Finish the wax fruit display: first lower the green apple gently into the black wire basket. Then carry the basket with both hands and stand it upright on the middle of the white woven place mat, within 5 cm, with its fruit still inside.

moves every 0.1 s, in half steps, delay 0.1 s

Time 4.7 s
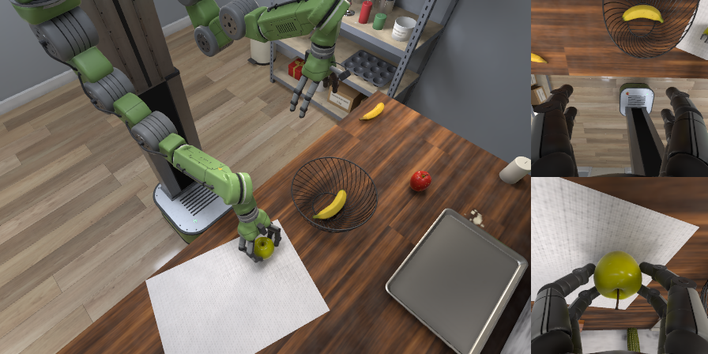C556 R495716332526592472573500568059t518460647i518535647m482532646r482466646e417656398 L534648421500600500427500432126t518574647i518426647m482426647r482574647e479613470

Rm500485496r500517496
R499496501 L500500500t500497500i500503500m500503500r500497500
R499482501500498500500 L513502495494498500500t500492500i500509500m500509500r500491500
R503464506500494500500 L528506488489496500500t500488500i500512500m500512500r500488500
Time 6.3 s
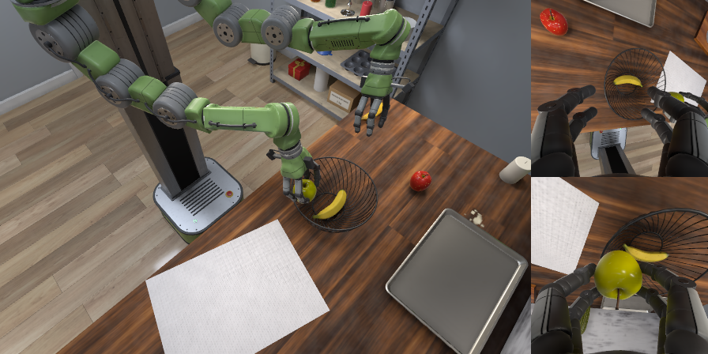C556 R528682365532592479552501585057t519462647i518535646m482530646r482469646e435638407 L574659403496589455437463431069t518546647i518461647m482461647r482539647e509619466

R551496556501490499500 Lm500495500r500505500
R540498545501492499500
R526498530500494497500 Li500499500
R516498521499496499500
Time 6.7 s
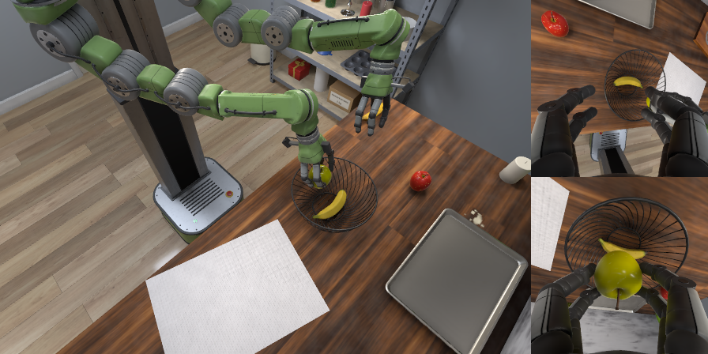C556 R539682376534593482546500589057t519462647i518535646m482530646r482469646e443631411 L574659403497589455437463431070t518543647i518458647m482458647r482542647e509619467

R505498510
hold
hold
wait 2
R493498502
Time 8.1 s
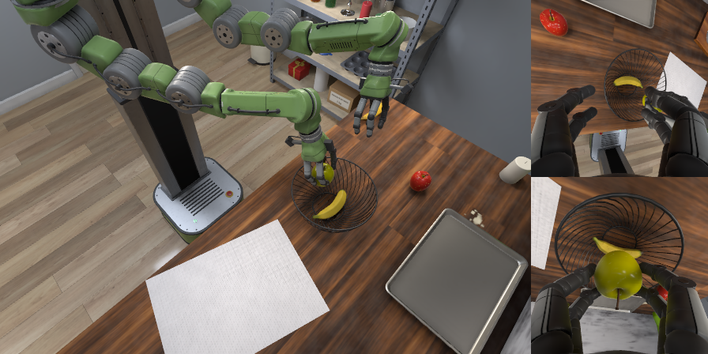C556 R541684378534592482545500589057t519462647i518535646m482530646r482469646e445630412 L574661403497589455437463431070t518543647i518458647m482458647r482542647e509621467

R496546502e503538497 L496546502e503544497
R496548502e503540497 L496550502e504546498
R494546500e503542497 L496548502e504544498
R494542500e503540497 L494544500e504544498
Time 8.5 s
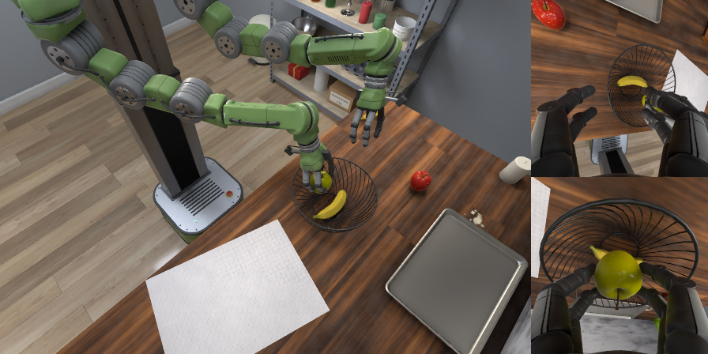C556 R541695378534592482545500589057t519462647i518535646m482530646r482469646e445639412 L574672403497589455437463431070t518543647i518458647m482458647r482542647e509631467

R494538500e503538497 L494540500e504542498
R496538502e503538497 L494538500e504540498
R496542502e503540497 L496542502e504542498
R496542502e503540497 L496542502e504542498
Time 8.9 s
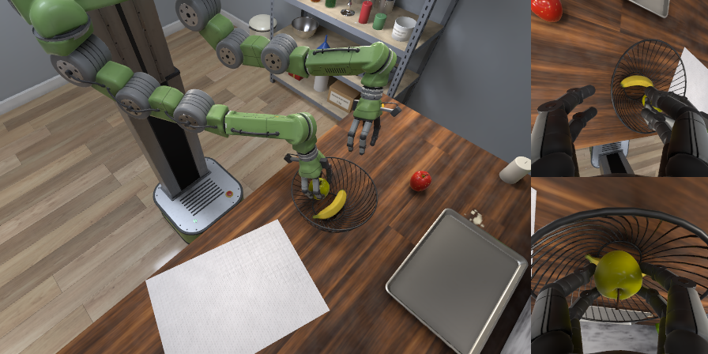C556 R541705378534592482545500589057t519462647i518535646m482530646r482469646e445649412 L574681403497589455437463431070t518543647i518458647m482458647r482542647e508641467

R494540500e503538497 L496542502e504542498
R494534500e503534497 L496534502e504538498
R493524502e503530497 L494524500e506530497
R496508502e503514497 L494510500
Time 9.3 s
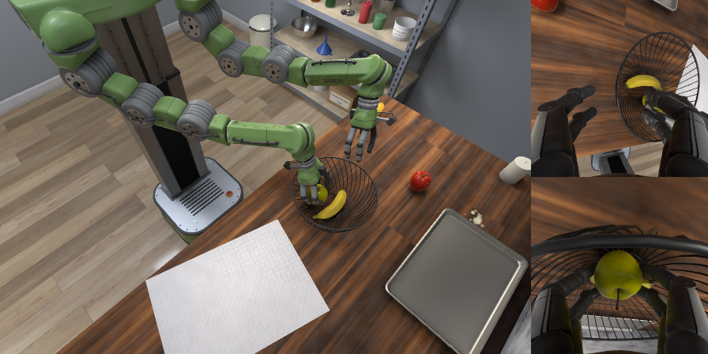C556 R541714378534592482545500589057t519462647i518535646m482530646r482469646e445658412 L574690403497589455437463431070t518543647i518458647m482458647r482542647e509650467

R496500502
hold
hold
hold
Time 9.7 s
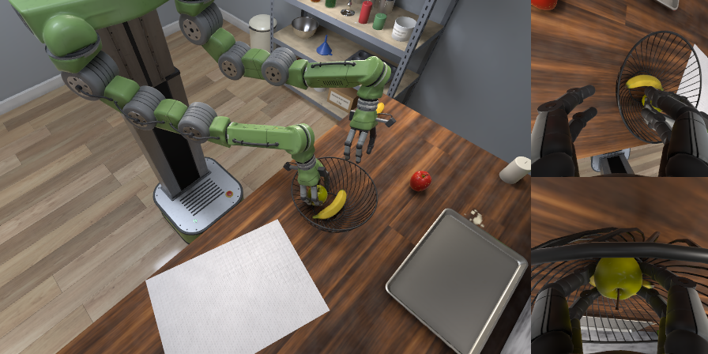C556 R541714378534592482545500589057t519462647i518535646m482530646r482469646e445661412 L574691403497589455437463431070t518543647i518458647m482458647r482542647e509652467

Rt500510499i500484497m500489498r500513497
Rt500504499i500493499m500495499r500506499
Rt500499500i500501500m500501500r500499500
Ri500501500m500501500r500499500
Rt500498500i500502500m500502500r500498500
Rt500498500i500502500m500502500r500498500
Rt500496500i500505500m500505500r500495500 L496498502
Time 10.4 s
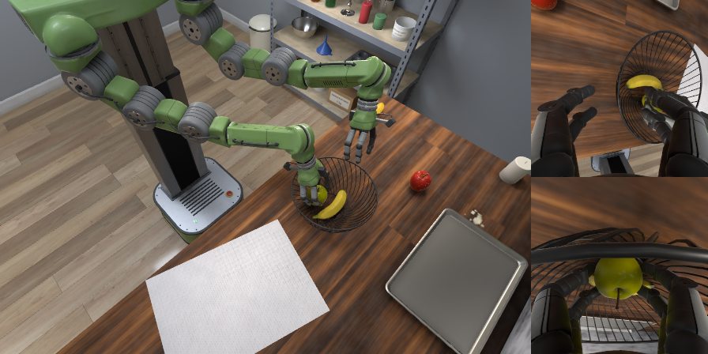C556 R541714378534592482545500589061t519460647i518537647m482532646r482467646e445661412 L574691403497589455437463431070t518543647i518458647m482458647r482542647e509652466

Rt500495500i500506500m500511500r500491500
Rt500498500i500504500m500509500
Rt500501500r500495500
hold
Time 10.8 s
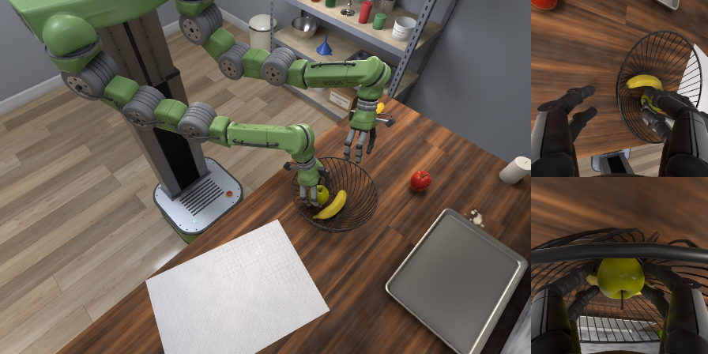C556 R541714378534592482545500589071t519455647i518542647m482540646r482459646e445661412 L574691403497589455437463431070t518543647i518458647m482458647r482542647e509653467

R492486503
R486472506
R478448509501502499500
R473424511503504500500
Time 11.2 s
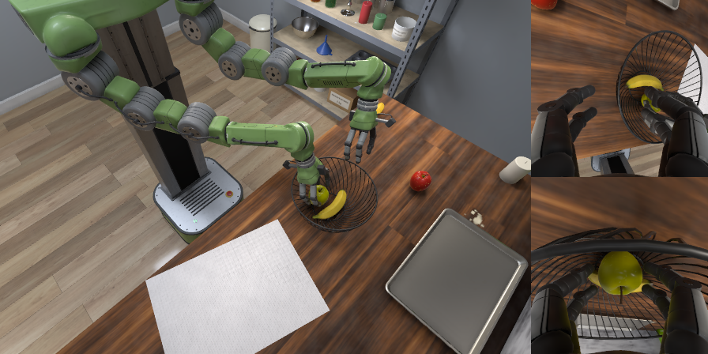C556 R540711379534592482545500589069t519457647i518542647m482542646r482458646e444662412 L574691403497589455437463431070t518543647i518458647m482458647r482542647e509653467

R479408505506514500500
R483404495510526501500
R476426467513534504500
R463456435513536504500
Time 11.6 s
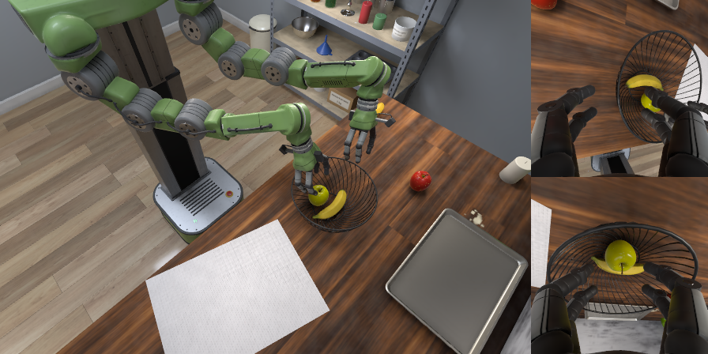C556 R536694379533593483554496584069t519457647i518542647m482542646r482458646e444657412 L574691403497589455437463431070t518543647i518458647m482458647r482542647e509652467

R454486421513534501500
R454502421511530500500
R457508432510526501500
R466506446507522501500
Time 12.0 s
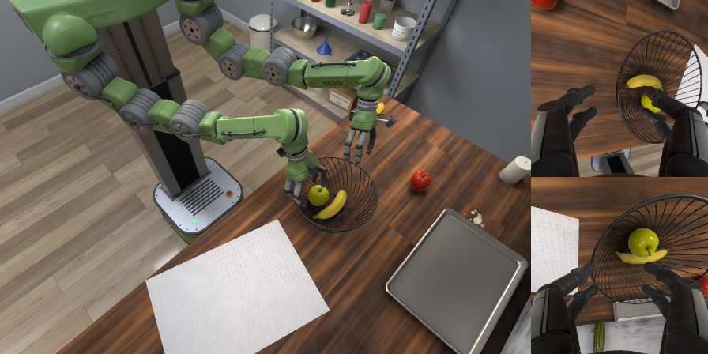C556 R528689364528595484574490567069t519457647i518542647m482542646r482458646e442652404 L574691402497589455437463431070t518543647i518458647m482458647r482542647e509653467

R476506464506516500500
R482504478504510501500
R488500489501506501500
R493498496
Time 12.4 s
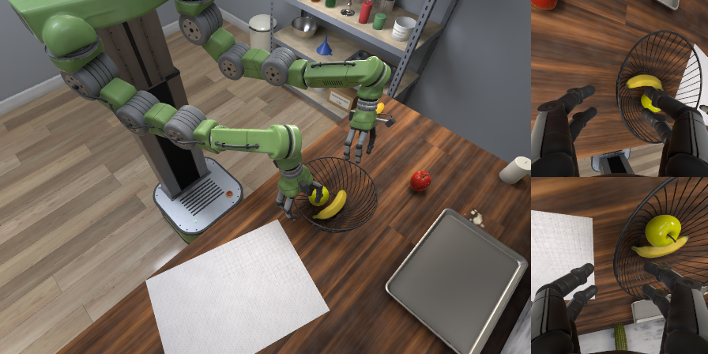C556 R523691355525596485581487557069t519457647i518542647m482542646r482458646e440652398 L574691403497589455437463431070t518543647i518458647m482458647r482542647e509653467

hold
R496498502
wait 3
R497500503
hold
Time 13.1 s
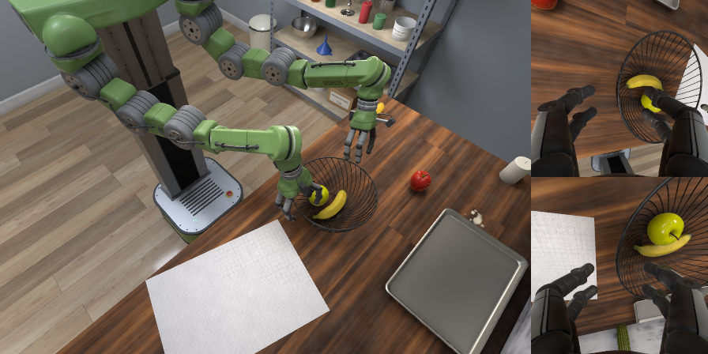C556 R523691354525596485582488556069t519457647i518542647m482542646r482458646e440651398 L574691403497589455437463431070t518543647i518458647m482458647r482542647e509653467

hold
hold
R497506500t500505500i500496500m500495500r500505500 L494506497t500496500i500504500m500504500r500496500
R499516499i500495500 L494516495t500495500i500505500m500505500r500495500
R501526499t500505500i500495500m500495500r500505500 L493528490m500505500r500495500
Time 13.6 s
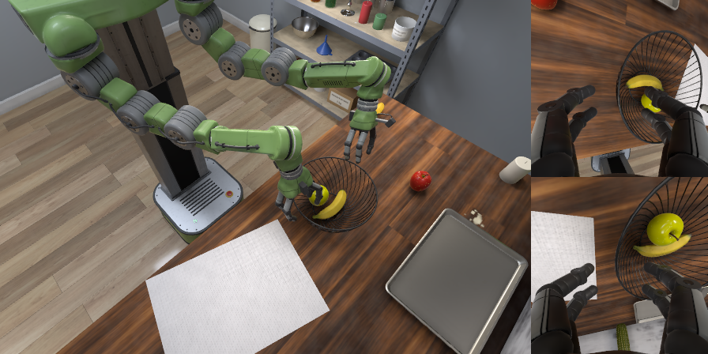C556 R523692355525596485582488556068t519458647i518542647m482542646r482458646e441652398 L574692402497589455437463431069t518542647i518458647m482458647r482542647e509653466

R501534499t500505500i500495500m500495500r500505500 L490534488t500495500i500505500m500505500r500495500
R503536500t500505500i500495500m500495500r500505500 L488536486t500495500i500505500m500505500r500495500
R501532499499498499500t500505500i500495500m500495500r500505500 L491530489t500495500i500505500m500505500r500495500
R500524500t500505500i500495500m500495500r500505500 L491522492t500494500i500505500m500505500r500495500
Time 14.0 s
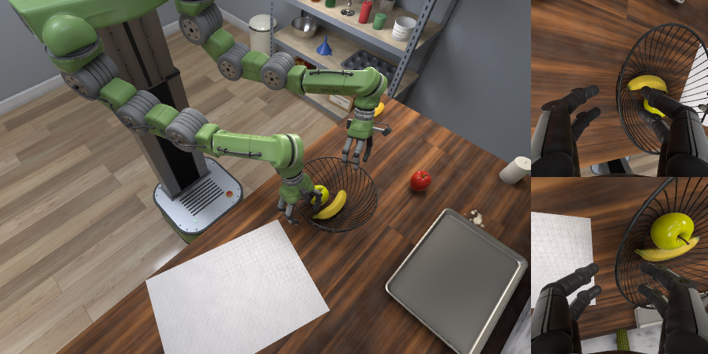C556 R524699354524596485582488556055t519464647i518536647m482535646r482464646e441654398 L573699400497589455437463431056t518536647i518464647m482464647r482536647e508657465

R499520501t500505500i500495500m500495500r500505500 L491518495500502500500t500494500i500505500m500505500r500495500
R499510501t500505500i500495500m500495500r500505500 L493512496t500494500i500505500m500505500r500495500
R497506500t500505500i500495500m500496500r500505500 L494506497t500494500i500506500m500505500r500495500
Rt500505500i500495500m500495500r500505500 L496502499t500494500i500506500m500505500r500495500
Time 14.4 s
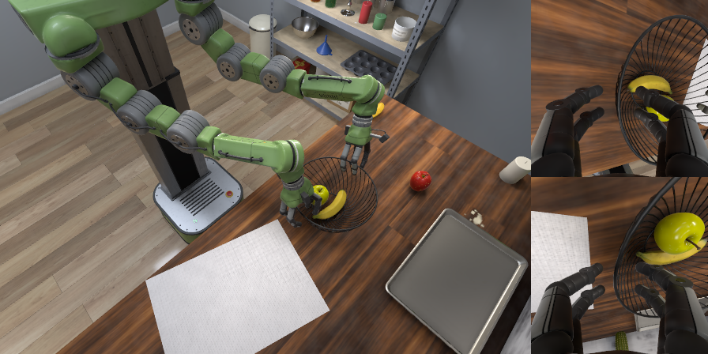C556 R525703354525596485582488557044t519470647i518530647m482530646r482470647e441656399 L572703398496589455437463432044t518529647i518469647m482470647r482530647e507658465

Rt500505500i500495500m500496500r500505500 Lt500494500i500506500m500505500r500495500
Rt500505500i500495500m500496500r500505500 Lt500494500i500506500m500505500r500495500
Rt500505500i500495500m500496500r500505500 Lt500494500i500506500m500505500r500495500
Rt500505500i500495500m500496500r500505500 Lt500494500i500506500m500505500r500495500
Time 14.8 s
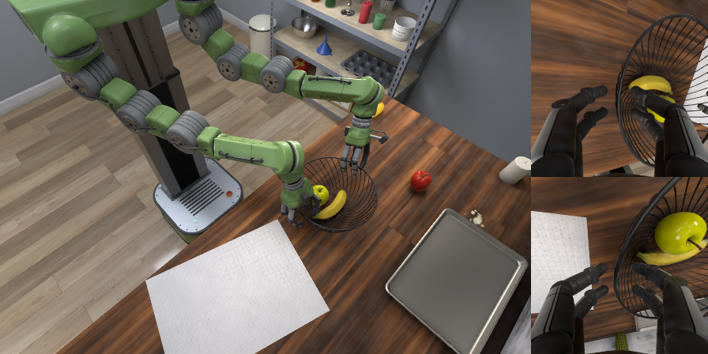C556 R525704354525596485582488557032t519477647i518525647m482525646r482476647e441656398 L572704398496589455437463432030t518522647i518476647m482475647r482525647e507659465

Rt500505500i500495500m500496500r500505500 Lt500494500i500506500m500505500r500495500
Rt500505500i500495500m500496500r500505500 Lt500494500i500506500m500505500r500495500
Rt500505500i500495500m500496500r500505500 Lt500494500i500506500m500505500r500495500
Rt500505500i500495500m500496500r500505500 Lt500494500i500506500m500505500r500495500
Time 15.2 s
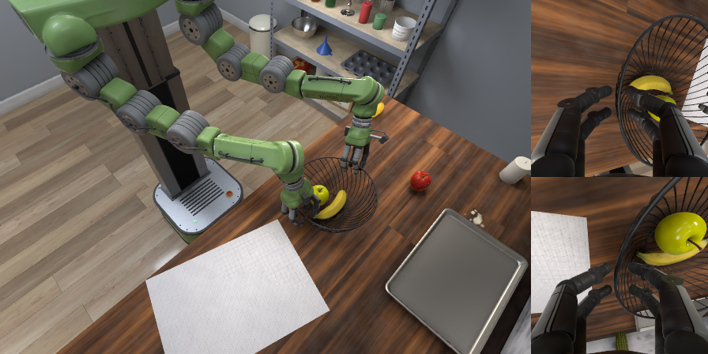C556 R525704354525596485582488557020t519483647i518519647m482521646r482481647e441657398 L572704398496589455437463432016t518514647i518483647m482481647r482519647e507659465

Rt500505500i500495500m500496500r500505500 Lt500494500i500506500m500505500r500495500
Rt500505500i500495500m500496500r500505500 Lt500494500i500506500m500505500r500495500
Rt500505500i500495500m500496500r500505500 Lt500495500i500506500m500505500r500495500
Rt500505500i500495500m500496500r500505500 Li500506500m500505500r500495500
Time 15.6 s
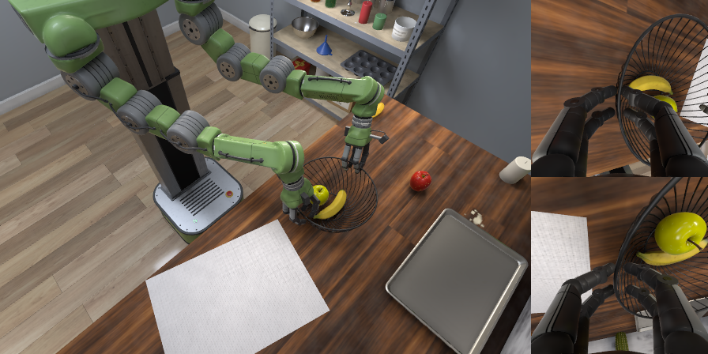C556 R525704354525596485582488557009t519489647i518513647m482516646r482487647e441656398 L572704398496589455437463432002t518507647i518489647m482487647r482513647e507659465

Rt500505500i500495500m500496500r500505500 Lt500498499i500505499m500505500r500495500
Rt500504500i500495500m500496500r500505500 L496498502m500505500r500495500
Rt500500499i500497500m500496500r500505500
Rt500500499i500499499m500496500 L496496502t500495498i500508497m500504498r500496498
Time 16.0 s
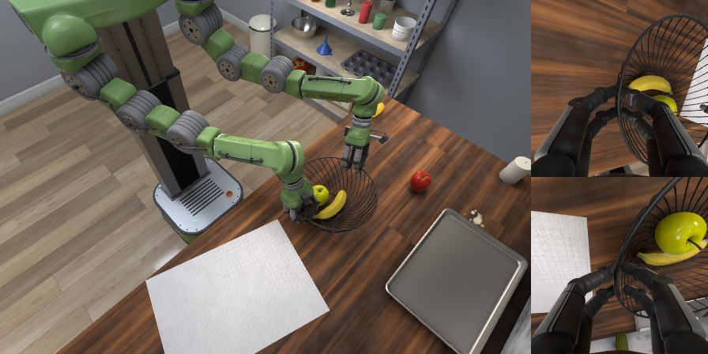C556 R525704354525596485582488557000t519493647i518509647m482512646r482492647e441656398 L572704398496589455437463432000t518506647i518493648m482492647r482508647e507659465

R496494502m500496500 L496492502
R496486502i500500499m500495500 L496486502i500508497m500504498r500496498
R496472502m500495500 L496474502t500494497i500508496m500505497r500495497
R496460502t500504499i500494498m500496498r500508497 L496460502t500495498i500508496m500506497r500494497
